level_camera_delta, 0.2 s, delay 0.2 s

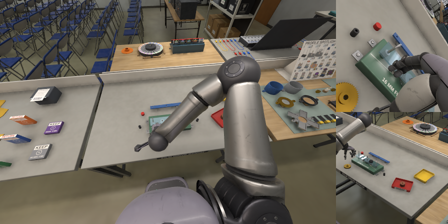R -58 548 234, 1 100 0, -14 0 99, 68, tips 13 -1 105, 20 79 105, 5 80 105, -8 33 55. Base. Head -8 55. Camera 1451, 0 82 57, 100 0 0

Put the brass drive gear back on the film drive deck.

R485564483500500501499t500500500i500500500m500500500r500500500 B500500500 E500499
